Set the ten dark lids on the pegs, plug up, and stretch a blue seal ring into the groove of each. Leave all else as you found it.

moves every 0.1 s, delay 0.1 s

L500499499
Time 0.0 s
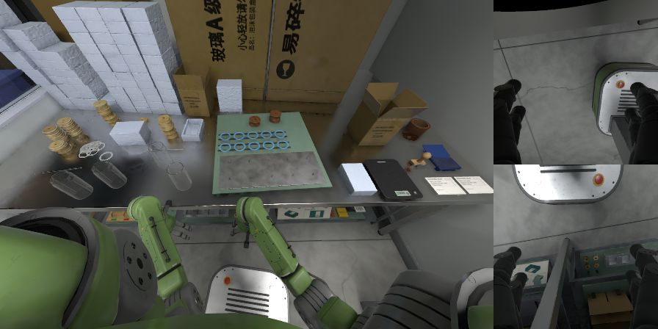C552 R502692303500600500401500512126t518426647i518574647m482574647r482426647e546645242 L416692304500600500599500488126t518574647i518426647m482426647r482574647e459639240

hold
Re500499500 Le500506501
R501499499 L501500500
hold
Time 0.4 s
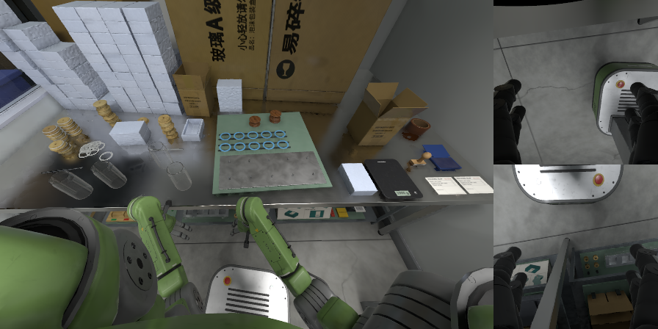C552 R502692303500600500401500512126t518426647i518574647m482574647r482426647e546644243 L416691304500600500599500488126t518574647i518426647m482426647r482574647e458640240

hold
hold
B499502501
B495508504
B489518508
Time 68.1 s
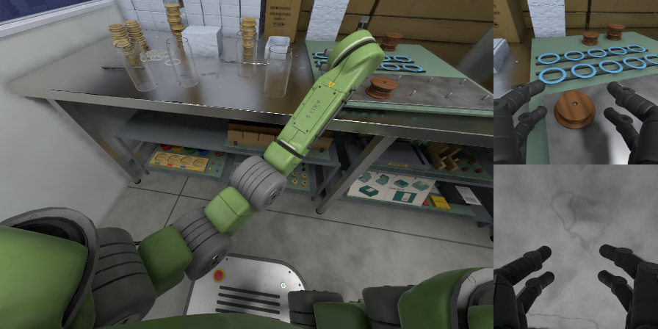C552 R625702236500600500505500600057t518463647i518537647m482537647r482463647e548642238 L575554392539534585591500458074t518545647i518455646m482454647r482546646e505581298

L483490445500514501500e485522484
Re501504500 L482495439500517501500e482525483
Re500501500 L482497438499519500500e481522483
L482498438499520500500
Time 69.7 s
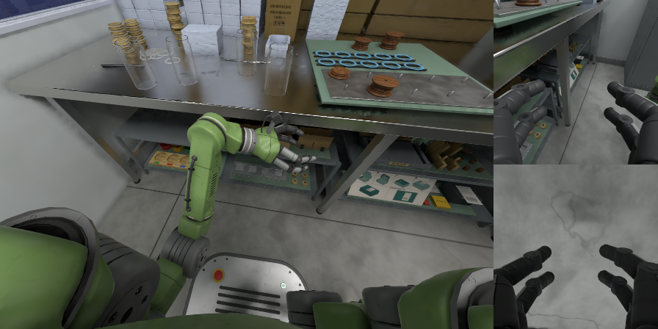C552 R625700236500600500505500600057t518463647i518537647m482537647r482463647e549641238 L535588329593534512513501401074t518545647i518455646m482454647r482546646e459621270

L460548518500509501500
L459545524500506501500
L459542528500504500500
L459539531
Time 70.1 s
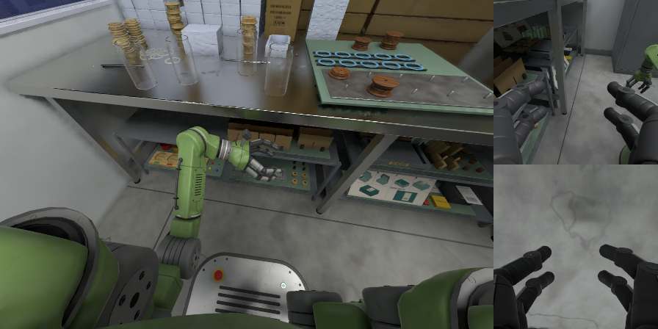C552 R625700236500600500505500600057t518463647i518537647m482537647r482463647e549641238 L519608336594534500500501400074t518545647i518455646m482454647r482546646e454625270

L458537533500500501500
L457534534500496501500
L457531535500493501500
L457527536500488501500
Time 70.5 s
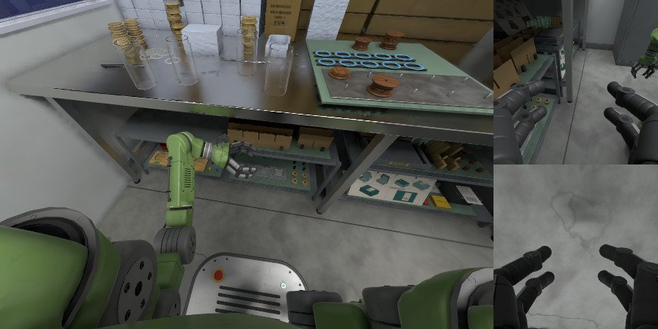C552 R625700236500600500505500600057t518463647i518537647m482537647r482463647e549641238 L501623349594534500500500400074t518545647i518455646m482454647r482546646e449626276

L456523538500483501500
L456519538500478500500
L456514537500474500500
L459510535500472501500
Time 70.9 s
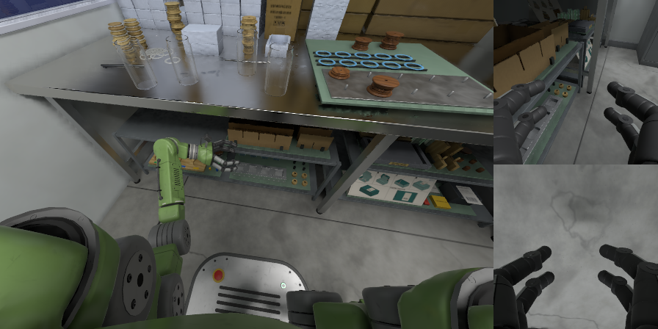C552 R625700236500600500505500600057t518463647i518537647m482537647r482463647e549641238 L483633365592534519521500402074t518545647i518455646m482454647r482546646e444628280

L462507533500471501500
L465505532501470501500
L466504532501470501500
L466503532501471500500
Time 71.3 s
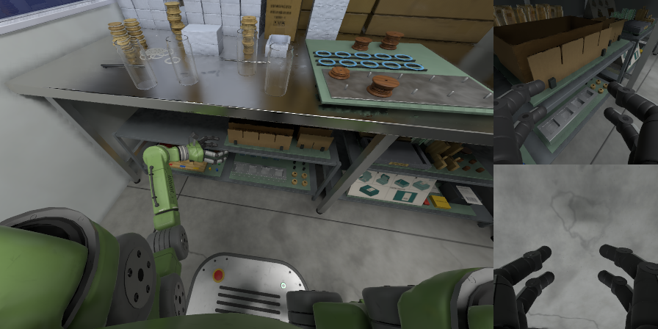C552 R625700236500600500505500600057t518463647i518537647m482537647r482463647e549641238 L467637380578534553556500417074t518545647i518455646m482454647r482546646e443631276

L466503532501471500500
L467503531500470500500
L467503531500470500500
L467503532501471500500
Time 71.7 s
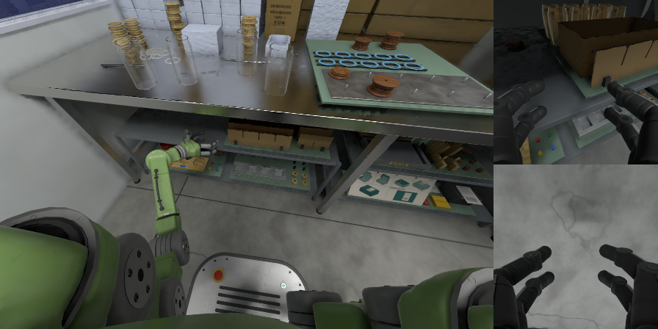C552 R625700236500600500505500600057t518463647i518537647m482537647r482463647e549641238 L452639394551534579584500446074t518545647i518455646m482454647r482546646e444633273

L469503530501472501500
L481500519501482501500
L493498507501492500500
L499497501
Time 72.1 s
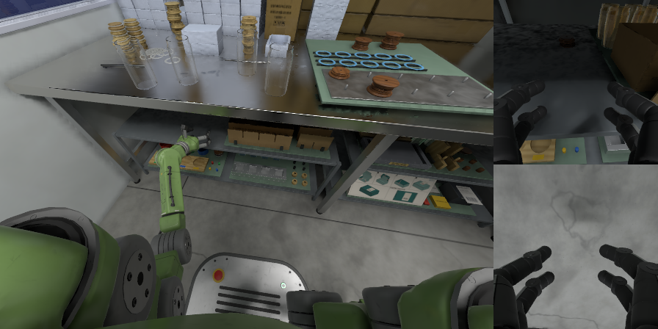C552 R625700236500600500505500600057t518463647i518537647m482537647r482463647e549641238 L440641406522535591597500477074t518545647i518455646m482454647r482546646e445632275

hold
hold
hold
hold
L501499499
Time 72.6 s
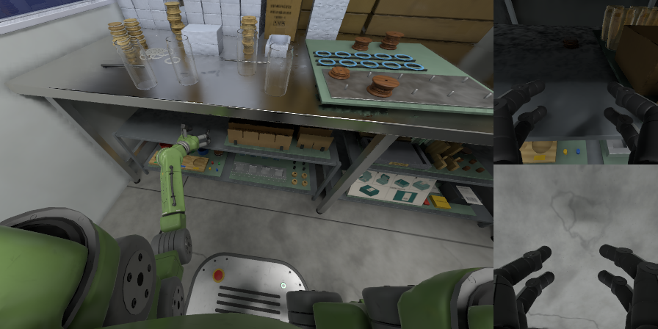C552 R625700236500600500505500600057t518463647i518537647m482537647r482463647e549641238 L439640406520534592598500479074t518545647i518455646m482454647r482546646e445632275

hold
L500499500
hold
hold
B503500500
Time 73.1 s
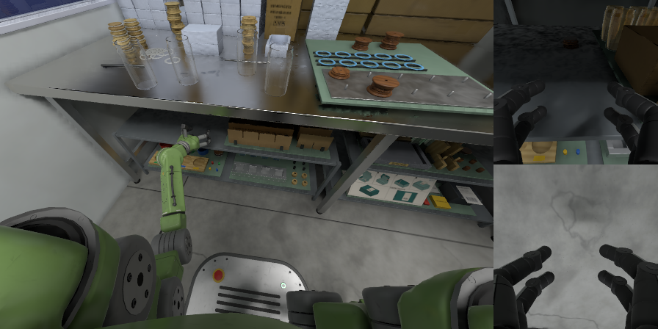C552 R625700236500600500505500600057t518463647i518537647m482537647r482463647e549641238 L440640406520534592598500479074t518545647i518455646m482454647r482546646e446632275

B512500500
B525500500
B538500500
B549501500
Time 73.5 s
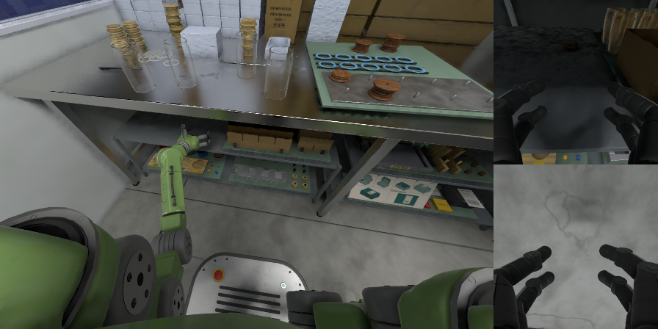C552 R625700237500600500505500600057t518463647i518537647m482537647r482463647e548641237 L440639407520534592598500479074t518545647i518455646m482454647r482546646e445632274

B557501500
B563501500
B566500499
B566500499
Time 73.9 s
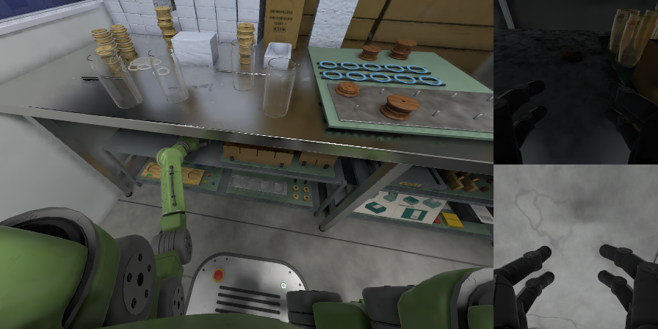C552 R625700236500600500505500600057t518463647i518537647m482537647r482463647e548641234 L440640406520534592598500479074t518545647i518455646m482454647r482546646e445632272

B564501500
B558501500
B550501500
B540500500
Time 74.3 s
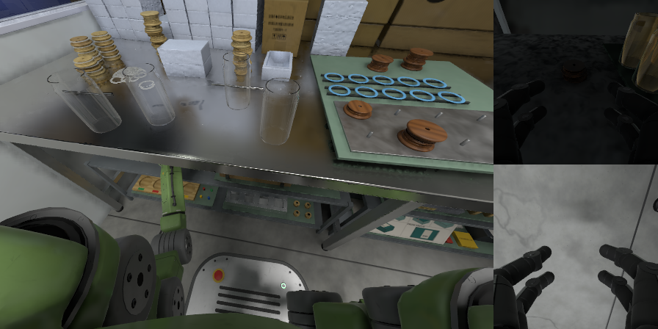C552 R625700235500600499505501600057t518463647i518537647m482537647r482463647e548641234 L440640406520534592598500479074t518545647i518455646m482454647r482546646e445632272

B528500500
B514500500
hold
hold
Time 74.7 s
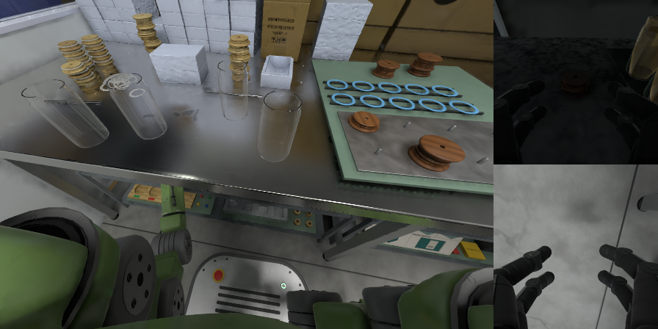C552 R625700235500600499505501600057t518463647i518537647m482537647r482463647e548641237 L439640405520534592598500479074t518545647i518455646m482454647r482546646e445632274

hold
hold
hold
hold
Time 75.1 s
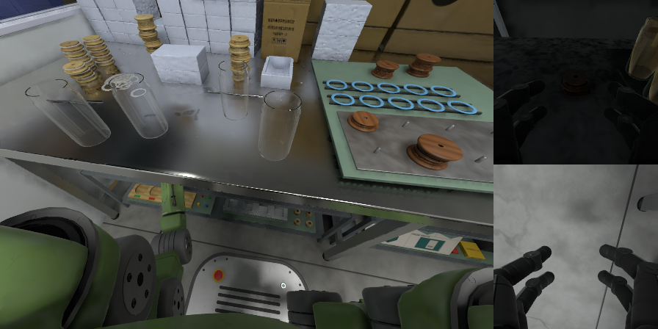C552 R625700236500600500505500600057t518463647i518537647m482537647r482463647e549641238 L440640406520534592598500479074t518545647i518455646m482454647r482546646e446632275

hold
L503506512
L506514524
L508518529
L508517529
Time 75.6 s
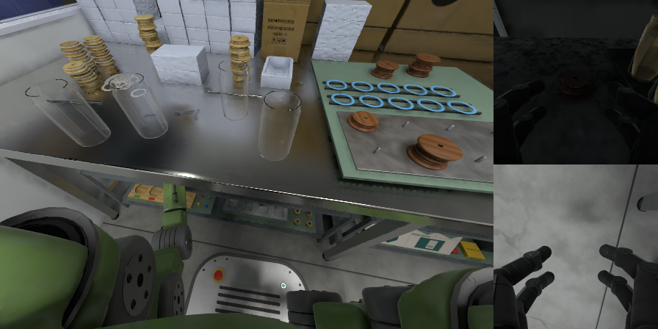C552 R625700236500600500505500600057t518463647i518537647m482537647r482463647e549641238 L441643411520534592598500479074t518545647i518455646m482454647r482546646e445632279

L507514528
L507512527
L506509523
L505506520
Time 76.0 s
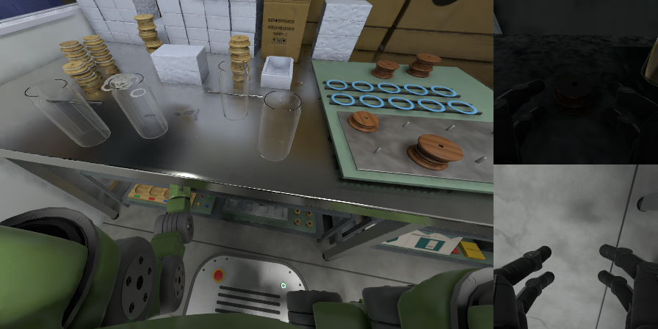C552 R625700236500600500505500600057t518463647i518537647m482537647r482463647e549641238 L444649423520534592598500479074t518545647i518455646m482454647r482546646e445630289

L505504519
L505503518
L503501511
L500500504
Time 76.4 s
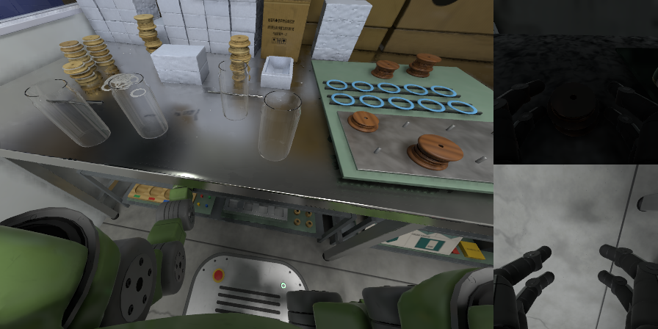C552 R625700236500600500505500600057t518463647i518537647m482537647r482463647e549641237 L446652431520534592598500479074t518545647i518455646m482454647r482546646e445626298

hold
Lt500497500i500503500m500502500r500497500
Lt500492500i500509500m500508500r500491500
Lt500488500i500512500m500512500r500488500
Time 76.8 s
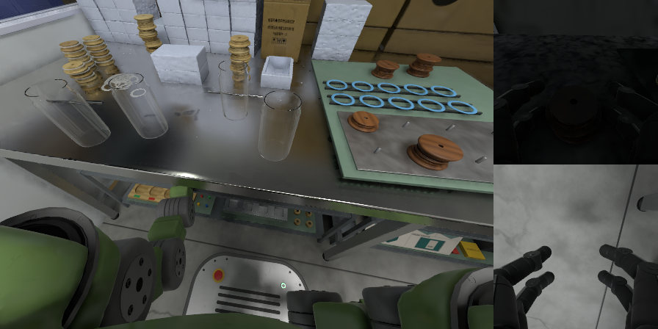C552 R625700236500600500505500600057t518463647i518537647m482537647r482463647e549641237 L446652433520534592598500479073t518545647i518455646m482455647r482545646e445626299

Lt500489500i500511500m500512500r500488500
Lt500497500i500504500m500504500r500496500
Lt500497499i500507499m500507499r500492499
Lt500494498i500512497m500513497r500487497
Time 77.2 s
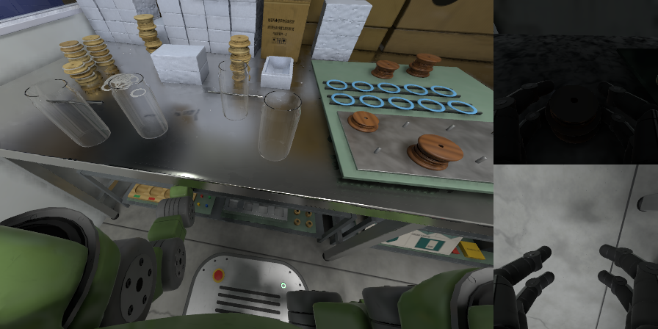C552 R625700236500600500505500600057t518463647i518537647m482537647r482463647e549641237 L446652433520534592598500479050t518533647i518467647m482464647r482535647e445626299

Lt500491498i500514497m500516497r500484497
Lt500489498i500514497m500520496r500480496
Lm500519496r500481496
Lt500506502i500489503m500504500r500497501
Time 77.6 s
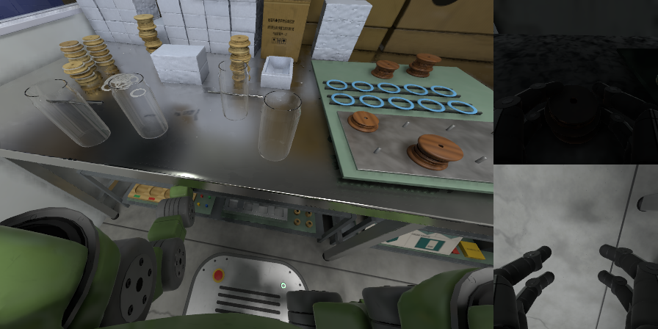C552 R625700236500600500505500600057t518463647i518537647m482537647r482463647e549641237 L446652433520534592598500479029t518525645i518480644m482466646r482534646e445626299

hold
Lm500505500r500495500
Lm500506500
Lm500507500r500493499
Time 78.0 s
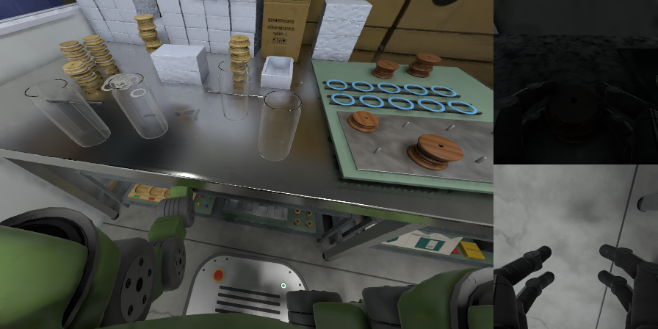C552 R625700236500600500505500600057t518463647i518537647m482537647r482463647e549641238 L446652433520534592598500479043t518530647i518471646m482465647r482535647e445626299

Lm500508499r500492499
hold
Lm500509499r500491499
Lr500490499
L500498500m500510498r500489498
L500489499m500511498r500489498
L500480497r500488498
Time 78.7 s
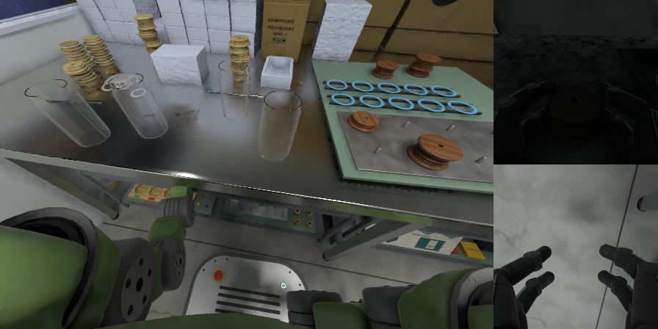C552 R625700236500600500505500600057t518463647i518537647m482537647r482463647e549641238 L446652433520534592598500479045t518531647i518469647m482466647r482535647e445626299

L498477486m500512498
L496483474r500487498
L495490464m500513497r500486497
L495494459
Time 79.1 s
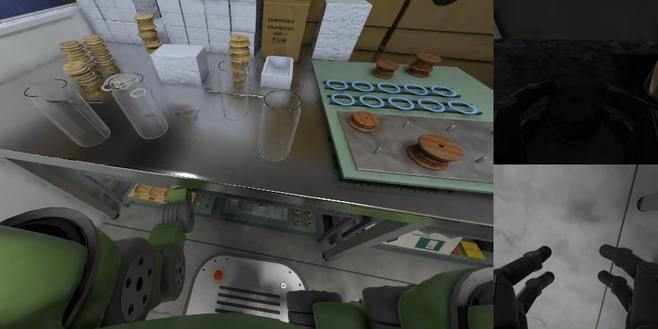C552 R625700236500600500505500600057t518463647i518537647m482537647r482463647e549641237 L445645427520534592598500479045t518531647i518469647m482466647r482534647e445627293

L495497456m500514497r500485497
L495497459m500515497
L497498473r500484497
Lm500516497r500484496
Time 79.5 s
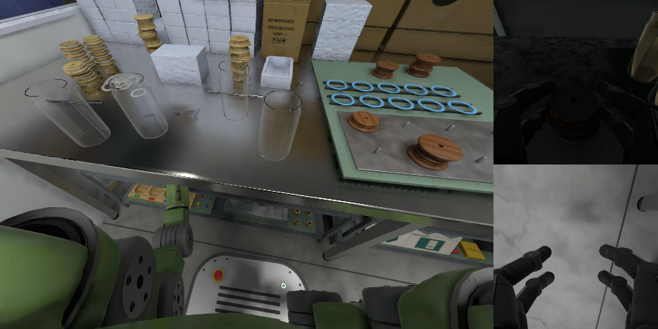C552 R625700236500600500505500600057t518463647i518537647m482537647r482463647e549641238 L443643410519534592598500479045t518531647i518469647m482466647r482534647e446632277

Lr500483496
L499499500m500517496
Lr500483496
Lm500518496r500482496
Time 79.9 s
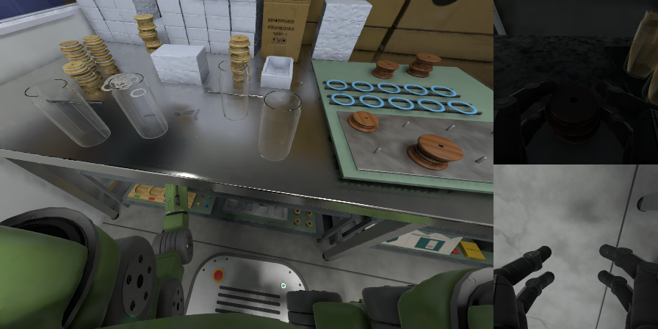C552 R625700236500600500505500600057t518463647i518537647m482537647r482463647e549641238 L443643407520534592598500479045t518531647i518469647m482466647r482534647e446632275

hold
Lm500519496r500481496 B499500500
Lr500481495 B493500500
Lm500520495r500480495 B482500500
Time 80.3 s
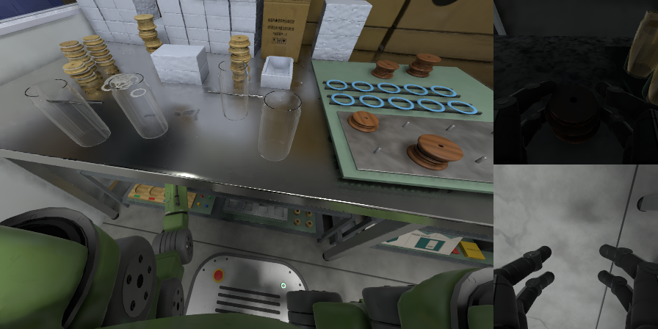C552 R625700236500600500505500600057t518463647i518537647m482537647r482463647e549641237 L443643407520534592598500479045t518531647i518469647m482466647r482534647e446632275

Lm500521495 B469499500
Lr500479495 B457499499
Lm500522495 B447499499
B439499499
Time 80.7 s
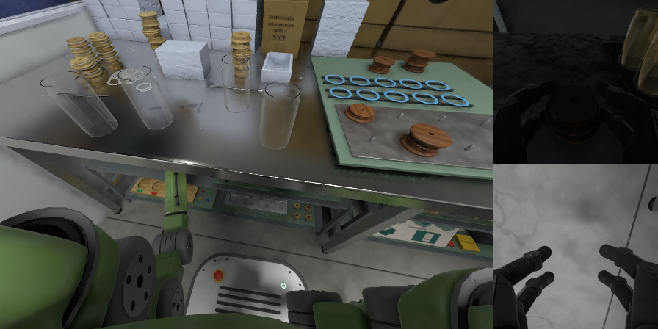C552 R625700235500600499505501600057t518463647i518537647m482537647r482463647e549641237 L443643407520534592598500479045t518531647i518469647m482466647r482534647e446632274

Lm500523494r500478494 B435499499
B433499499
Lm500524494r500477494 B434499499
B438499499
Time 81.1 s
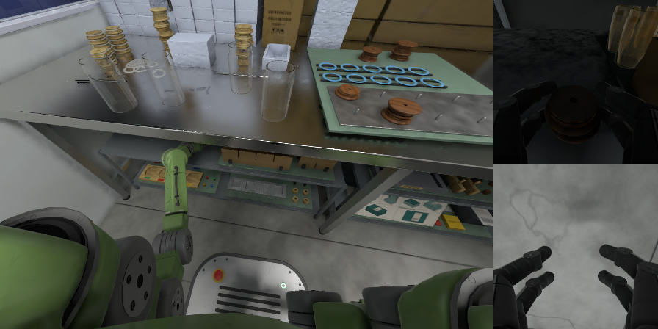C552 R625700236500600500505500600057t518463647i518537647m482537647r482463647e549641238 L443643407520534592598500479045t518531647i518469647m482466647r482534647e446632275

Lr500476494 B444499499
Lm500525494 B452499500
Lm500525493 B463499500
Lm500526493r500475493 B476500500
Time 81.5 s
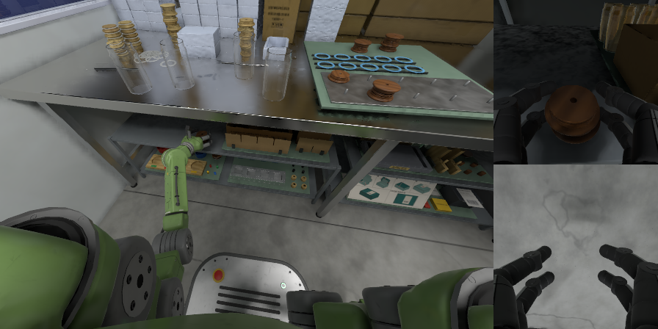C552 R625700236500600500505500600057t518463647i518537647m482537647r482463647e549641238 L443643408520534592598500479045t518531647i518469647m482466647r482533647e446632276

B489500499
Lm500527493r500474493
hold
Lm500528492
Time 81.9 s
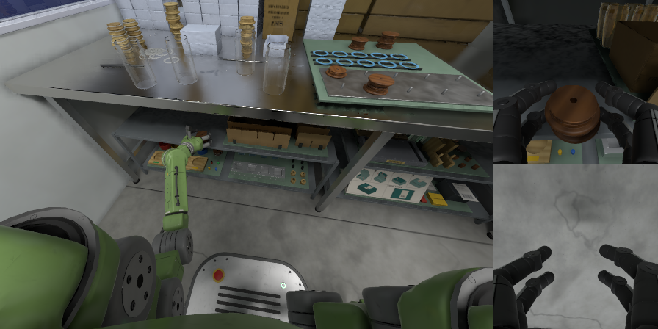C552 R625700236500600500505500600057t518463647i518537647m482537647r482463647e549641238 L443643408520534592598500479045t518531647i518469647m482466647r482533647e446632276

Lr500473492
hold
Lm500529492r500472492
hold
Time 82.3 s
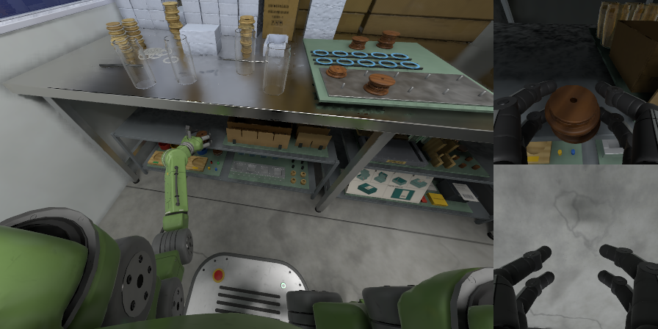C552 R625700236500600500505500600057t518463647i518537647m482537647r482463647e549641238 L443643407520534592598500479045t518531647i518469647m482466647r482533647e446632275

Lm500530491
Lr500471491
hold
L504498494500504500500m500531491r500470491
L515496482500515500500
L526494471500524500500
L531492467500529500500m500532490r500469490
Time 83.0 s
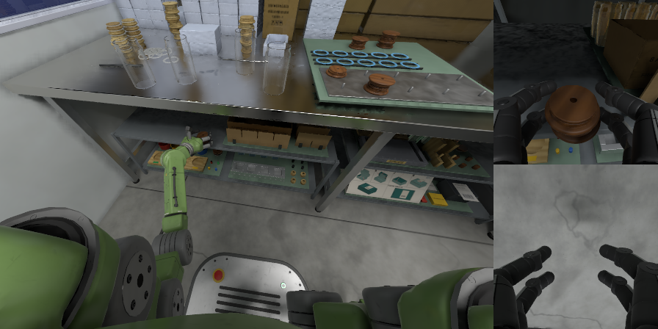C552 R625700236500600500505500600057t518463647i518537647m482537647r482463647e549641238 L445643404527534590596500471045t518531647i518469647m482467647r482534647e446633274

L531492467500530500500
L531492467501530500500r500468490
L532493466500530500500m500533490
L532493466500530500500m500533489
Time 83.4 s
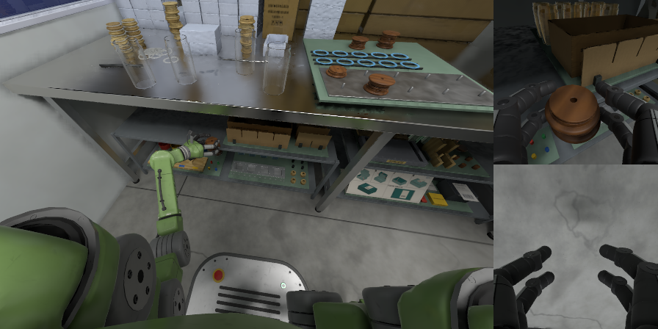C552 R625700236500600500505500600057t518463647i518537647m482537647r482463647e549641238 L459640390560534572577500436045t518531647i518469647m482467647r482534647e444632273

L532492467500530499500r500467489
L532492467500530499500m500534489
L534490466500529500500r500466489
L535488466500526500500
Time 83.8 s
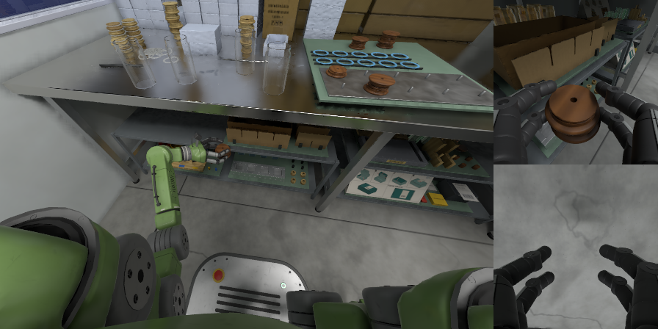C552 R625700236500600500505500600057t518463647i518537647m482537647r482463647e549641238 L473637376584534542545500411045t518531647i518469647m482467647r482534647e443630277

L536485466499524500500m500535488
L536482467499520500500r500465488
L535480468500517500500
L535478468500513500500m500536488
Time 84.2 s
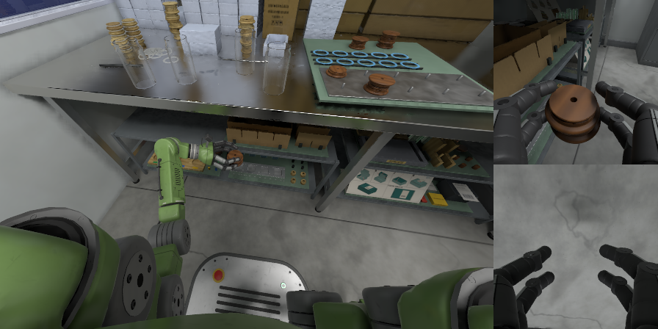C552 R625700236500600500505500600057t518463647i518537647m482537647r482463647e549641238 L488631362593534513514500401045t518531647i518469647m482467647r482533647e445626280

L535475469500510500500r500464488
L535472470
L535471471499503499500m500536487
L534470472499502499500m500537487r500463487
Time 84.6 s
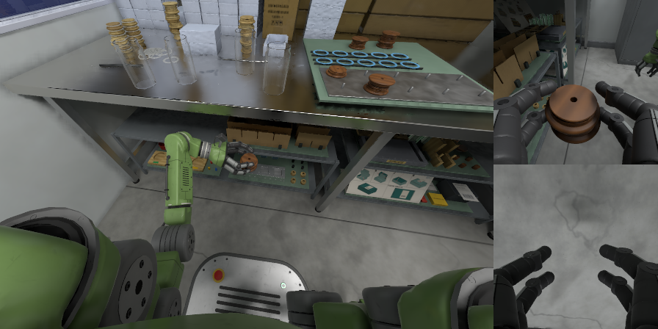C552 R625700236500600500505500600057t518463647i518537647m482537647r482463647e549641238 L502622349594535501501501400045t518531647i518469647m482467647r482533647e450625276

L533469473
L533467475500499500500r500462487
L532466478500497500500m500538486
L532464480500496499500r500462486
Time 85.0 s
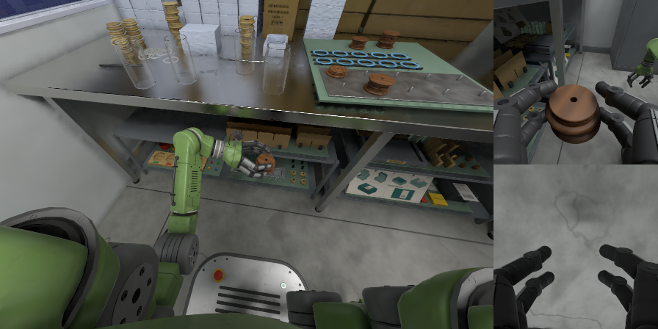C552 R625700236500600500505500600057t518463647i518537647m482537647r482463647e549641238 L517609338594535500500500400045t518531647i518469647m482467647r482533647e453623270

L531462484500495499500
L530460488500493499500r500461486
L530458491500490499500m500539486
L529457495500488500500e514489508
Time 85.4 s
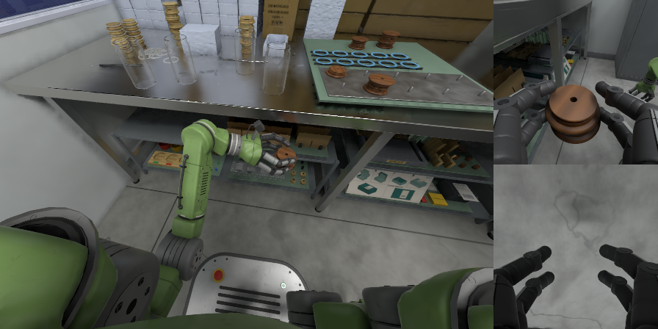C552 R625700236500600500505500600057t518463647i518537647m482537647r482463647e549641238 L530594332594535507508500400045t518531647i518469647m482467647r482533647e457620269

L527455499501487500500m500539485e518486513
L526454501501487499500e522484516
L526454503500486499500r500461485e527483519
L526456506500485500500e531480519
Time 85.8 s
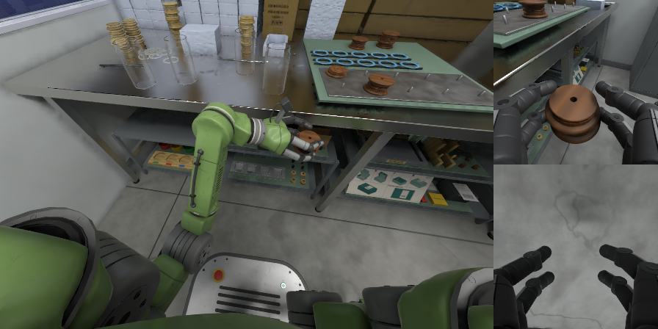C552 R625700236500600500505500600057t518463647i518537647m482537647r482463647e548641238 L542576331591534524525500403045t518531647i518469647m482467647r482533647e464615274

L526457509500485500500e534476518
L527459514501485500500
L529464521501485500500
L529470529500485500500
